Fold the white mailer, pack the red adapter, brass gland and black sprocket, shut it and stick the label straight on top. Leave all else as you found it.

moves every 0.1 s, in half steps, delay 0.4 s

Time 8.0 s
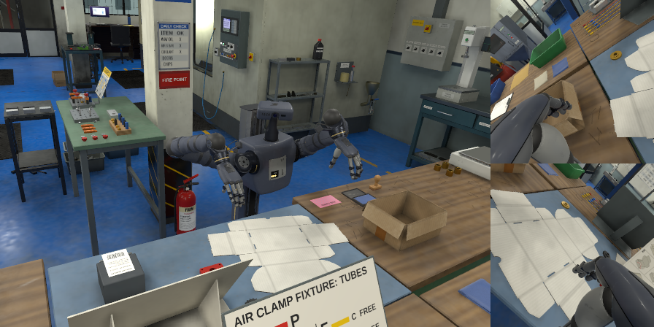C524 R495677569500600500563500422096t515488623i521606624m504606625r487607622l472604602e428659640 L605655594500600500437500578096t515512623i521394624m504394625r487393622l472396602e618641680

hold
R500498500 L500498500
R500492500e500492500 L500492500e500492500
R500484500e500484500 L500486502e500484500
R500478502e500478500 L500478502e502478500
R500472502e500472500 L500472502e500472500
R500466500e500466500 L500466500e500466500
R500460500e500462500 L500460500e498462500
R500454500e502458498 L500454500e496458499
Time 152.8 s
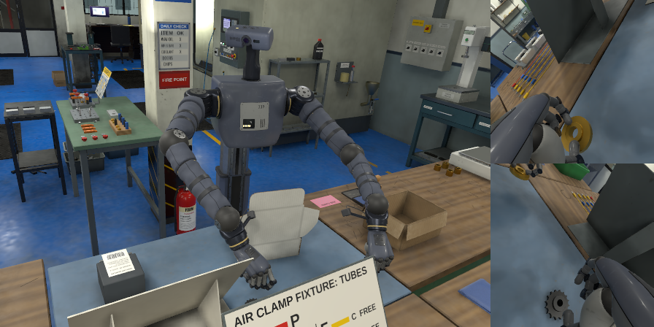C524 R517693465500600500583500444027t516518607i516576608m506544574r490540566l478539560e446610529 L610697491500600500502500600014t516474607i519434607m506455562r490457556l478458551e612637594

R499560488500526500500 L464468602500512500500
R501552494500522500500t500501500 L461470604500512502500
R499546496500514500500i500499500 L455474604502512502500e550492579
R497542497 L452476600502512500500e542486575
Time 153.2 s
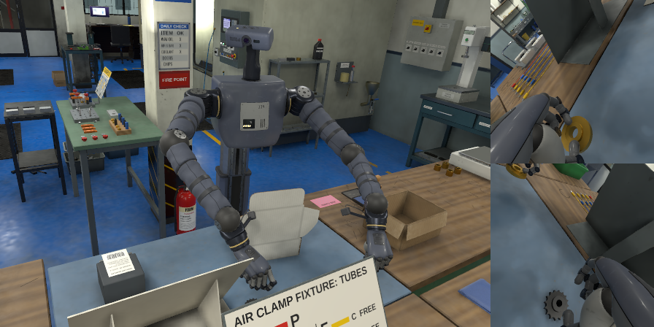C524 R517697464500600501579500439027t516518607i516576608m506544574r490540566l478539560e450613529 L607695496500600500504500600014t516474607i519434607m506455562r490457556l478458551e619638603

R498532498 L452478600502510500500t504482492i502516493e536488572
R498520500498500500500t500502500i500498500 L450484603502508502500e529490569
Rt500502499i500497499 L448488601502502502500e522492565
R499508504t501507498i501493498m500500497r500500498l501500498 L447488595502498502500
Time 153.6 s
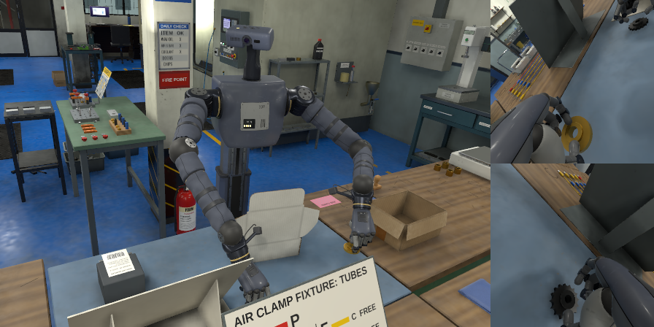C524 R517708462500600501571501429026t516519607i516575608m506544574r490540566l478539560e455620530 L598689519500600500513500599014t516474607i519434607m506455562r490457556l478458551e629638620

Rt501512497i502488496r500500497 L442490574502490502500
Rt502516496i503485495m500500497l501501497 L435488551502480500500
Rt502514497i502488496m500500497r500500497 L420486527502470500500
Rt502514496i502488496m500500497r500500497l501500498 L404486510500464500500
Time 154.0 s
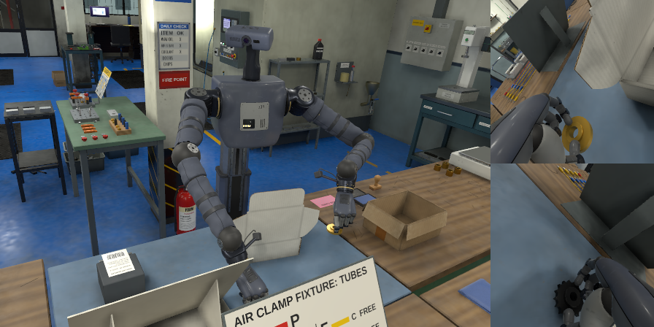C524 R517711462500600500570500429023t516520606i517572607m506544574r490540566l478539560e456621531 L588685540500600500516500599014t517474607i518434608m506455562r490457556l478458551e634636634

Rt502514495i502487495m500500497l500500498 L392484494500462500500
Rt501515494i502486494m500500497r500500497l500500498 L388486485502464500500e405566400
Rm500500497l500500498 L391488476502472500500e399550399
Rt501515494m500500497r500501497l500501498 L393490470500482500500e396536408
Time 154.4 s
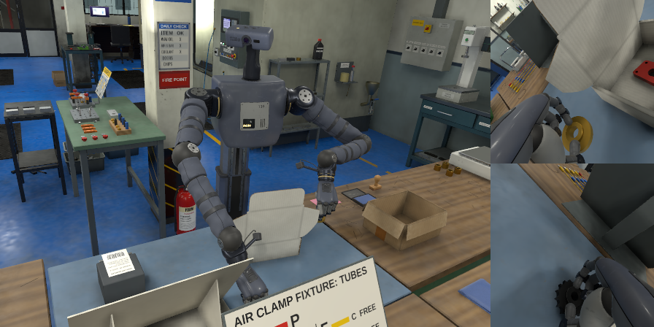C524 R517711463500600500570500429013t517527605i518566606m506544570r490540562l479540556e456621531 L572683550500600500499500600014t517474607i518434608m506455562r490457556l478458551e627645630

L396492463500494500500e403520418
Rm500501498r500501498l500501498 L398492460500504500500e411506429
L399494456500510500500e415498436
L398496452500512500500e416492440
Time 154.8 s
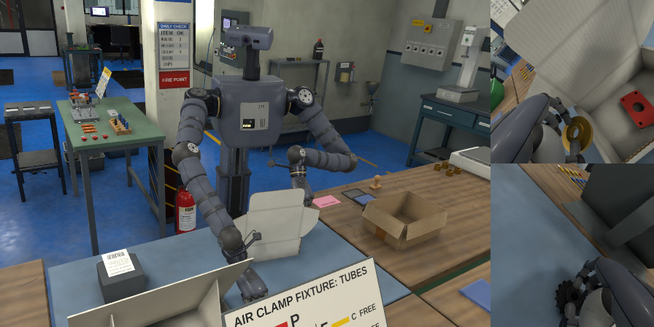C524 R517711463500600500570500429013t517527606i518566606m506544566r490540559l479540554e456621531 L549680547500600500476500597014t517474607i518434608m506455562r490457556l478458551e606657609

R500498498m500501499r500501499l500501499 L401496447500512500500e417486446
R500486498 L408500444500510500500e421484454
R500470498 L441528462e451496482
R500454500r499501499 L479560488e488514511
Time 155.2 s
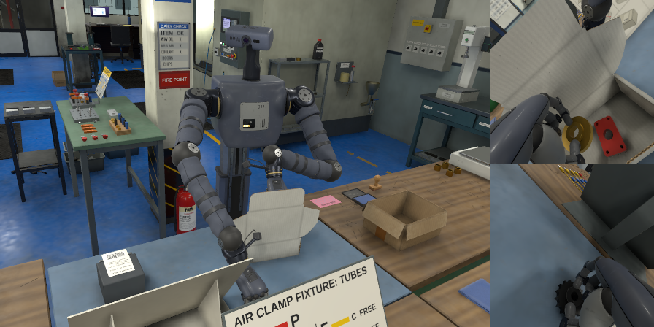C524 R517711463500600500570500429013t517527606i518566606m506545564r490541557l478541552e456621531 L526679538500600500479500598014t517473607i518434608m506455562r490457556l478458551e587657595

R501440504 L501580504e506526527
R503434503e486442491 L505584505e506526529
R502456502 L503578503e503522526
R498484500 L502568502e503518522
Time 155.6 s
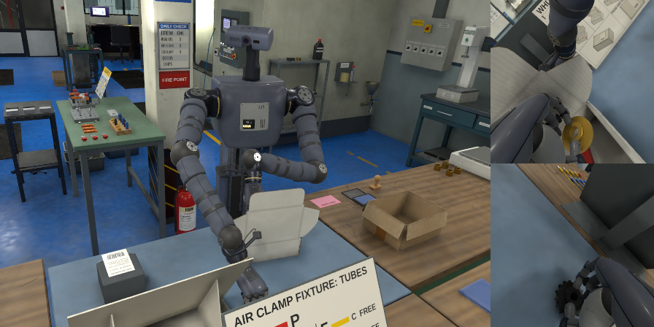C524 R516707462500600500570500429014t517527606i518566607m506545563r490542556l478542551e454616529 L510683528501600501484499599014t517473607i518434608m506455562r490457556l478458551e576656590

R498500500 L500556500e501514516
L500542500
L500530502
L502520502t503485493i502513493
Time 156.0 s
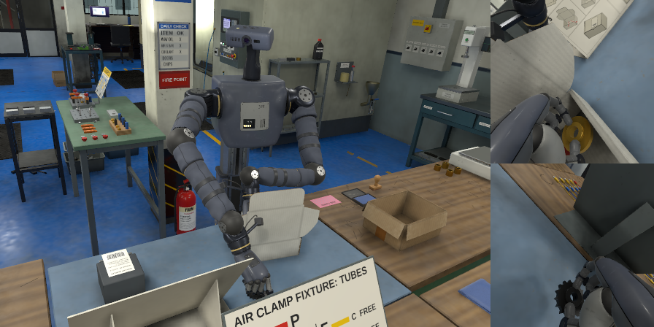C524 R517697463500600500570500429014t517527607i518566607m506545563r489543556l478542551e452608528 L510700529500600501484499599014t517473607i518434608m506455562r490457556l478458551e576661595

L500510502t501494498i500505498
Lt500501500i500499501
Lt500502500i500498501
Lt500504501i500496501
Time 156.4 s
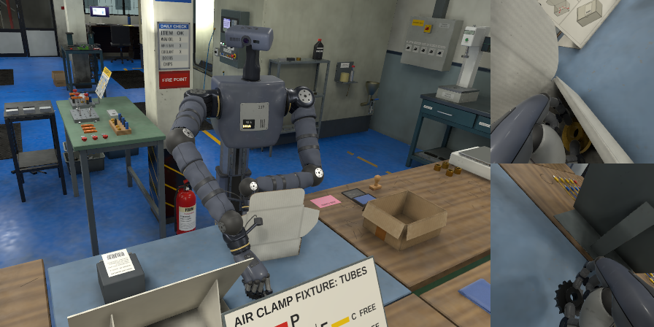C524 R517697462500600500570500429014t517527607i518566607m506545563r489543556l478542551e452608528 L510709529500600500484500599014t517474607i518434608m506455562r490457556l478458551e576663597

Lt499505501i499495500
Lt499505501i499494500m500501505r500502503l500501501
Lt499505500i498494500m500502507r500502506l501502505
Lt500504499m500502508r500501505l500502504
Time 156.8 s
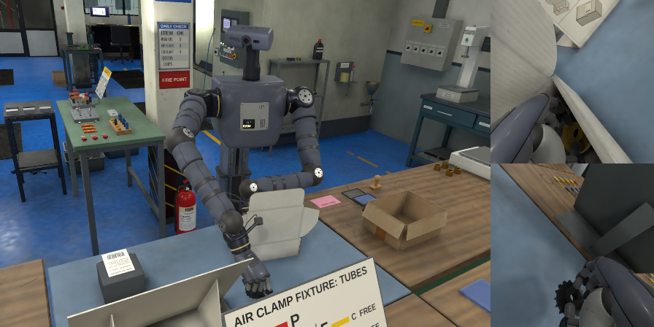C524 R517697462500600500570500429014t517527607i518566607m506545563r489543556l478542551e452608528 L510709529500600500484500599016t517475607i518433608m506455562r490457556l478458551e576663597

Lm500500506r500500503
Lt500500499i499500500m500499505r500501505l500501505
Lt500496499i500503499r500501504
Lt500491498i501507498m500499499r500500501l501500501
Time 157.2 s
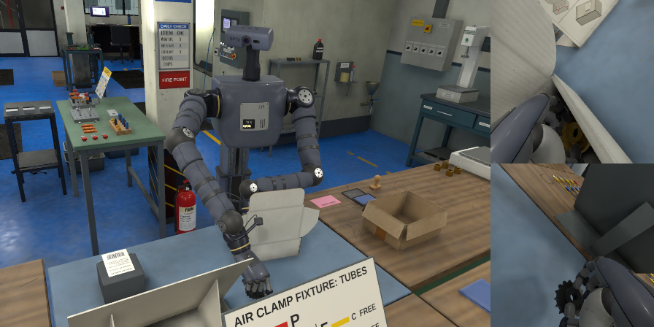C524 R517697462500600500570500429014t517527607i518566607m506545563r489543556l478542551e452608528 L510709529500600500484500599023t516480607i517427608m506457568r490459560l478460554e576663597

Lt501487497i502512496m500500497r500500497l501499497
Lt501489497r500500497l501499497
Lt500505501i499495502m500500503r500500502l500500502
Lt500506502i499493503l500500503
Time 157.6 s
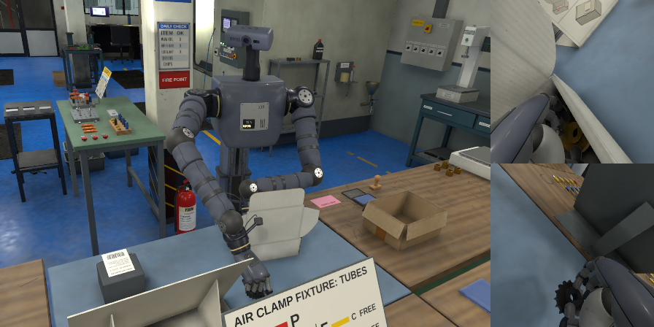C524 R517697462500600500570500429014t517527607i518566607m506545563r489543556l478542551e452608528 L510710529500600500484500599022t516479606i517428607m506457574r490460565l478461559e576663597

Lt500507502i499493503m500500503
L500496500i499494502r500500502l500500501
L500474500t500502500
L500446500t499502499i499495500
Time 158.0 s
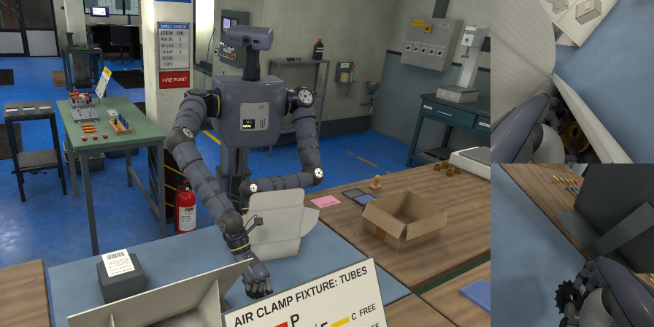C524 R517697462500600500570500429014t517527607i518566607m506545563r489543556l478542551e452608528 L510710529500600500484500599016t517475605i517431606m506457573r490460564l479461557e576663597

L500426500i500499499
L500418502t499503500i500499499e505478476
L499418504e505476474
L496422509t500503502i500498501e499478478
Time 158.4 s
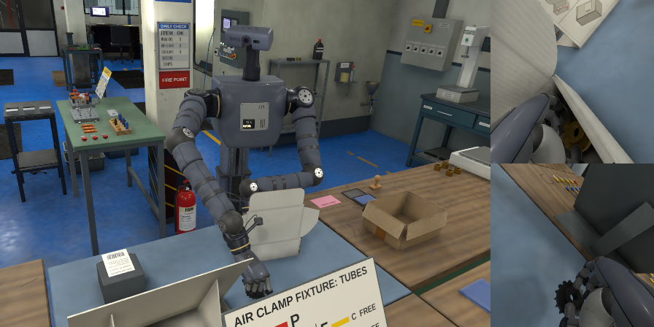C524 R517697462500600500570500429014t517527607i518566607m506545563r489543556l478542551e452608528 L510706529500600500484500599025t517481607i516424609m506456574r490460566l478461559e576662596

L488434529
L482446549t500502501
L486470540
Rt500515492 L496490517
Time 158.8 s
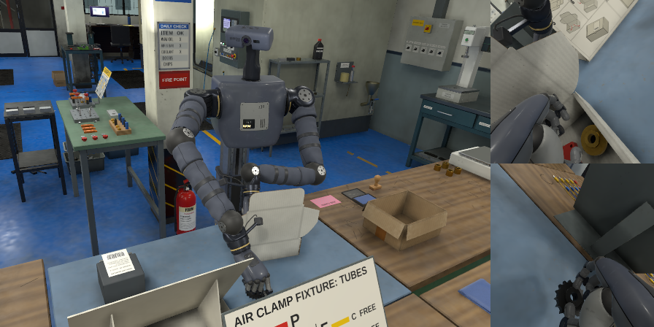C524 R517697462500600500570500429014t517527607i518566607m506545563r489543556l478542551e452608528 L510688530500600500484500599029t516483607i516423608m506456574r490460566l478461559e577657591

hold
hold
hold
hold
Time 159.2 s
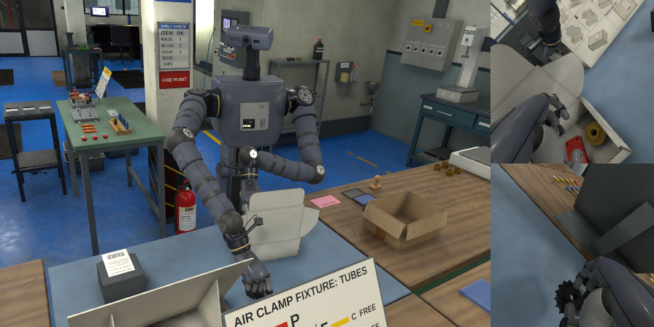C524 R517697462500600500570500429014t517527607i518566607m506545563r489543556l478542551e452608528 L508679537500600500484500599032t516486608i516421609m506457574r490460566l478461559e575657591

R488480519500484500500 L541494520498502500500t499501501i499499501
R475464538500468500500 L586490539t499501502i499498502
R467456548500462500500 L604488545496502501500e602502546
R464458553500460500500 L603484543496504499500t500501502i500499502e602492548
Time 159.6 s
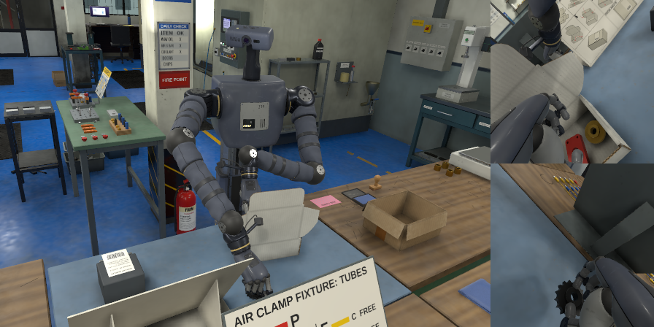C524 R517697462500600500570500429013t516528606i517566607m506545563r489543556l478542551e452608528 L508679537500600500484500599032t516486608i516421609m506456574r490460566l478461559e575657591

R456462552500460500500 L604482539e600486554
R446466554502464498500 L604482535500502498500t500501502i500499502e597482561
R434472555 L603480533498502498500t500501501e594474566
R422474557502500500500 L603474531t500501502i500499502e595466572
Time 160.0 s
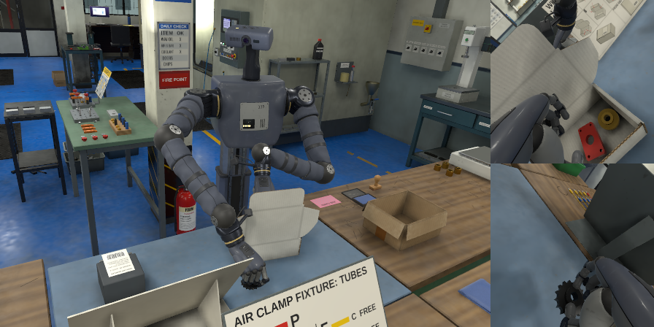C524 R511690470500600500584500446013t516528606i517566607m506545563r489543556l478542551e436605530 L525677544500600498486502599034t515487610i515419610m506457574r490460566l478461559e595658600

R412476558500510502500 L602470529498502500500t500501501e588454575
R406480557500512500500 L600466526498502500500t500501502i500499502
R409482560502512500500 L593462515498502498500
R418480567502514500500 L586458502498502498500t500501502i500499502
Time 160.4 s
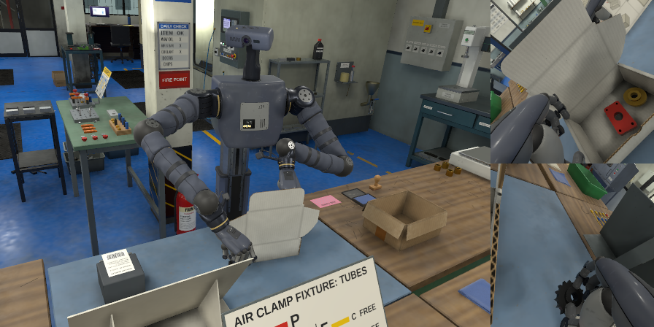C524 R499684481500600500593500463013t516528606i517566607m506545563r489543556l478542551e418601536 L548673552500600496488504599036t515488612i515418613m506457574r490460566l478461559e616652615

R449478576502512500500 L584452480498502498500t500501501
R482474588502510502500 L584448464498502500500t500501501i500499501
R512472596502508502500 L581444448496502501500t500501501
R535472597500506500500 L572448446
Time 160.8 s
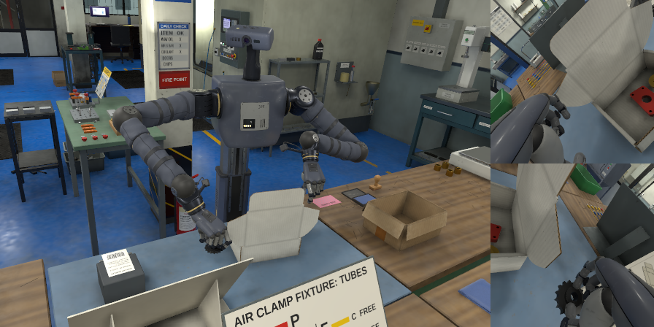C524 R479679494500600499589500455013t516528606i517566607m506545563r489543556l478542551e398597550 L569665556501600494489506599038t515489614i515417615m506457574r490460566l478461559e631640630

R554474593500506500500 L543468464
R567478584502506502500 L514488487
R577486565502508500500
R586494547502512500500
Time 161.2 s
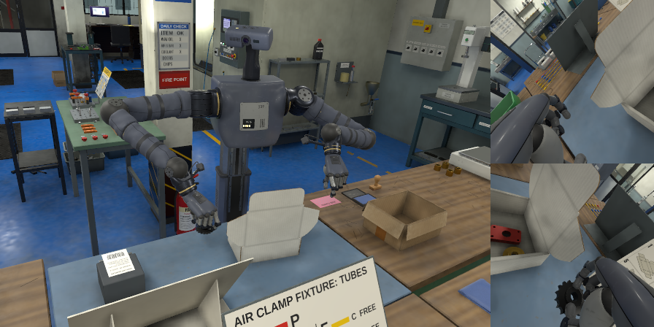C524 R476674514500600500586500448013t516528606i517566607m506545563r489543556l478542551e389596561 L586653547501600492491508599039t515491615i515416616m506456574r490460566l478461559e637630633

R593500535502516500500
R596506529500518500500
R600510528500520500500e616522422 L500502500500502500500
R603512525500520500500e630524429
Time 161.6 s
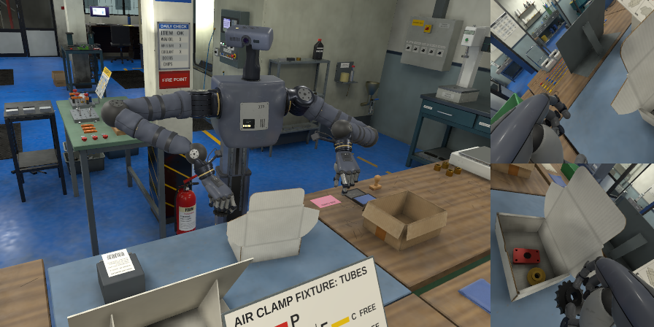C524 R494670531500600500582500442013t516528606i517566607m506545563r489543556l478542551e397597552 L590650544501600492491508599040t515491616i515416616m506457574r490460566l478461559e637629632

R607516520500518500500e635528443 Le505492503
R608522516500518500500e632534458
R608526510500516498500e631536474
R599532505500514498500e618534487 L500498500
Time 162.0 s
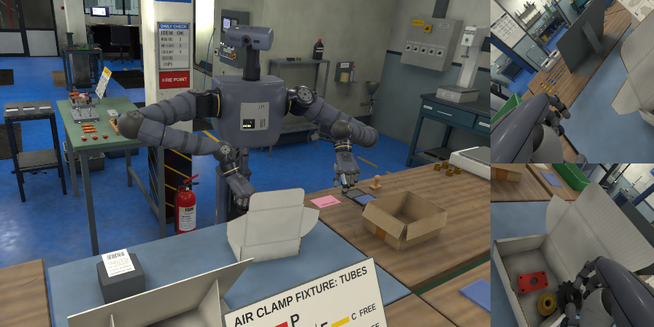C524 R513672536500600500574501433013t516528606i517566607m506545563r489543556l478542551e422602535 L590651544501600492492508599040t515491616i515416616m506457574r490460566l478461559e637630632

R562548501500508500500
R518568500
R498582498
R494584499e507550513
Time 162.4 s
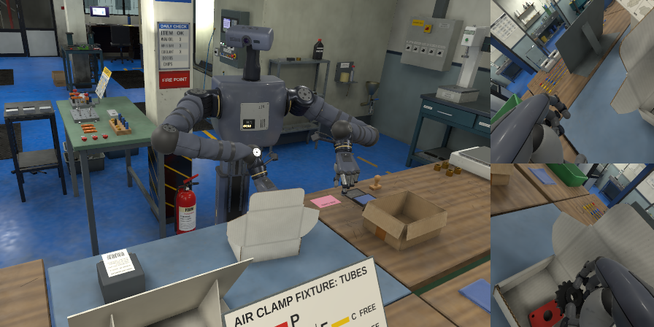C524 R536677539500600501565501424013t516528606i517566607m506545563r489543556l478542551e450609528 L590651544501600492492508599040t515491616i515416616m506457574r490460566l478461559e637628633

R496578501e507544513
R498566500e504538511
R500552502e504530509
R498540502e504524509
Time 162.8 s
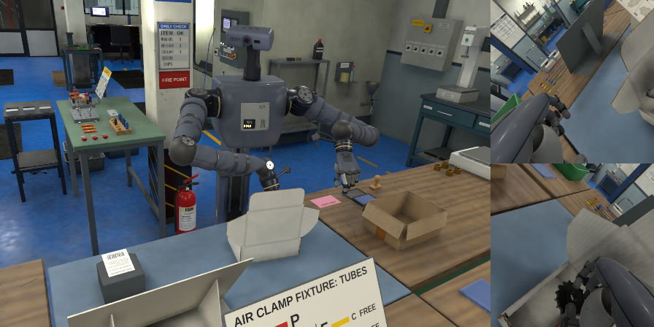C524 R542692539499600501563501422013t516528606i517566607m506545563r489543556l478542551e454620530 L590651544501600492492508599040t515491616i515416616m506457574r490460566l478461559e637628633

R498528500e504518507
R498520500t501512495i502489495e503510503
Rt501504499i501496499
R500502500t500499500i500501500
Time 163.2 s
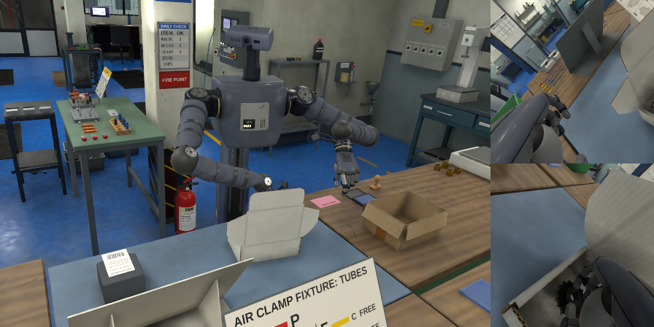C524 R542706539499600501563501422013t516528606i517566607m506545563r489543556l478542551e455627533 L590651544501600492492508599040t515491616i515416616m506457574r490460566l478461559e637628633

Rt500497500i500502500
Rt499496500i499504500
Rt499496500i499504500
Rt500497500m500499502r500499501l500499501
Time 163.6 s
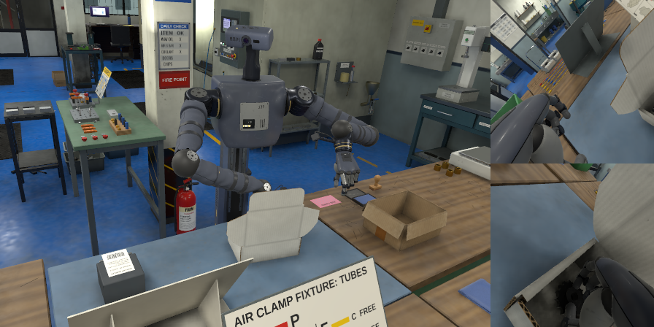C524 R541710539500600501563501422013t516528607i518566607m506545563r489543556l478542551e456628533 L590651544501600492492508599040t515491616i515416616m506456574r490460566l478461559e637628633

Rm500499505r501497503l500500503
Rt501499500m500500506r500498506l500499504
Rm500500506r500499504l501498506
Ri500501500m500500505r500500503
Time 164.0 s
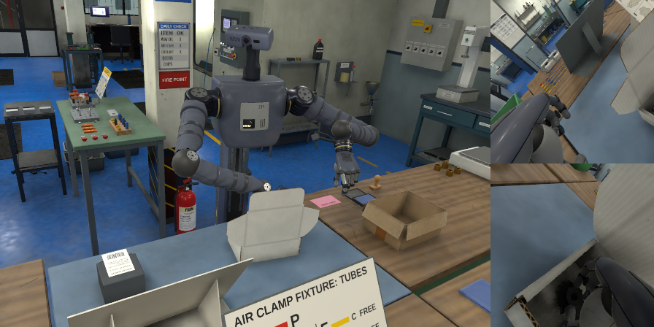C524 R541710539500600501563501422020t515523606i517571607m506545563r489543556l478542551e456628533 L590651544501600492492508599040t515491616i515416616m506457574r490460566l478461559e637628633

Rm500499505r500500502l501500502
Rr500500502l500500502
Rr500500502
Rr500500502l501499502
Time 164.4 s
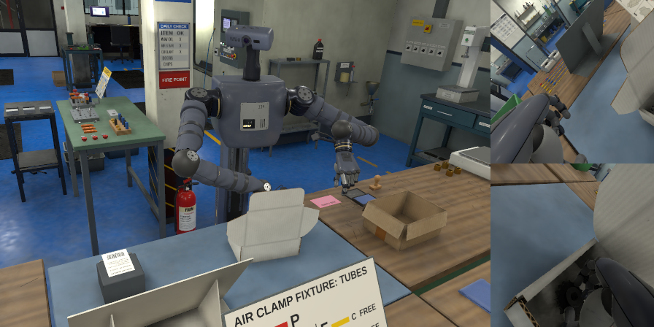C524 R541710539500600501563501422021t516522606i517571607m506545570r490540561l478540556e456628533 L590651544501600492492508599040t515491616i515416616m506457574r490460566l478461559e637628633

Rr500500502
R500494500t500498500i500501500r500500502
R500470500
R500442500t500497500i500503500
R500424500
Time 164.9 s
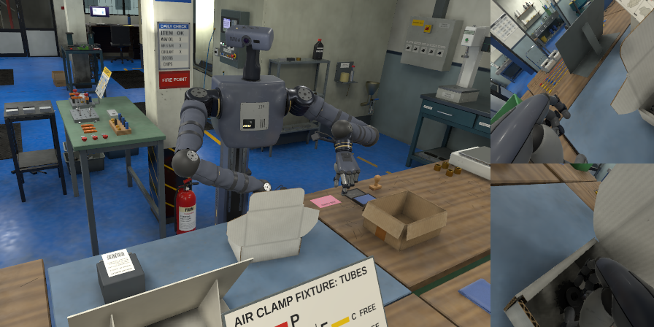C524 R541710539500600501563501422021t516522606i517572607m506544574r490540564l479539559e456628533 L590651544501600492492508599040t515491616i515416616m506456574r490460566l478461559e637628633

R500420500t500497500i500503500e497452486
R498420502e497448486
R496424511500500500500t499497501i499503501e494454489
R489434533e497470495
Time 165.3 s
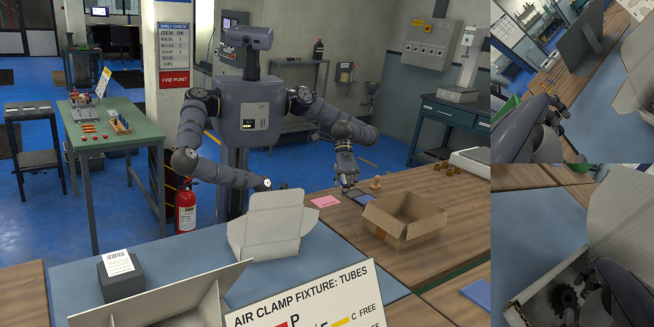C524 R541701539500600501563500422025t516519606i517574607m506544574r490540566l479539560e454623531 L590651544501600492492508599040t515491616i515416616m506456574r490460566l478461559e637628633

R482448549e499478496
R488472537
hold
R500500500
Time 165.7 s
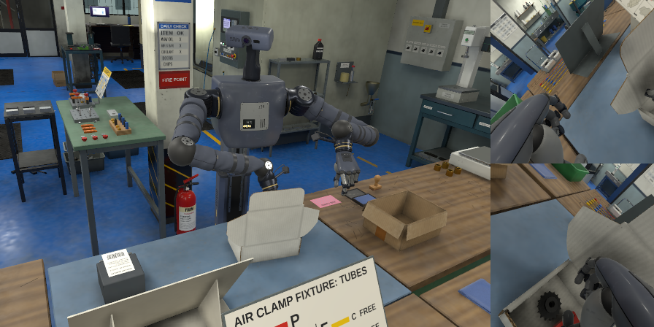C524 R541684541500600500563500422029t516516607i516577608m506544574r490540566l479539560e453614529 L590651544501600492492508599040t515491616i515416616m506457574r490460566l478461559e637628633

hold
R500500500
hold
B496500496
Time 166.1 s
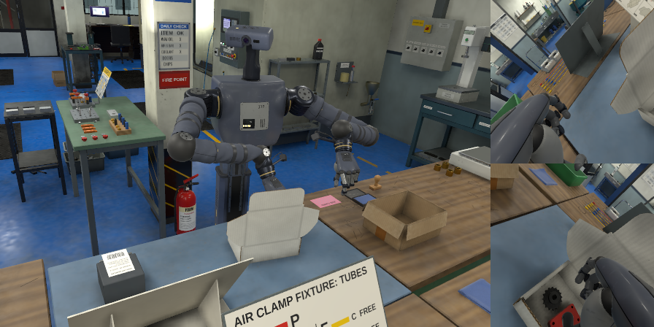C524 R539679547500600500563500422031t515515607i516578608m506544574r490540566l479539560e453612529 L590651544501600492492508599040t515491616i515416616m506457574r490460566l478461559e637628633

B484500486
B471501473
R493496508 L494494509 B465501464
B469501469
